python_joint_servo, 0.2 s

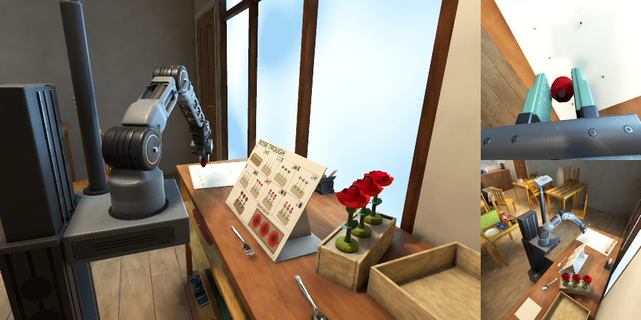R joints -60 51 82 10 22 163, 357 541 116, 15 40 -90, 93 -37 -1, 28. Torso joints 577. Base. Camera 85 -757 500, 32 90 -28, 94 -34 0
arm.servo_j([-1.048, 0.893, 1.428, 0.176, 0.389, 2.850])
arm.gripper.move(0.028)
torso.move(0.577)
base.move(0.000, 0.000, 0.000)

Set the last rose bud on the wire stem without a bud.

arm.servo_j([-0.983, 0.721, 1.626, 0.139, 0.366, 2.907])
arm.gripper.move(0.000)
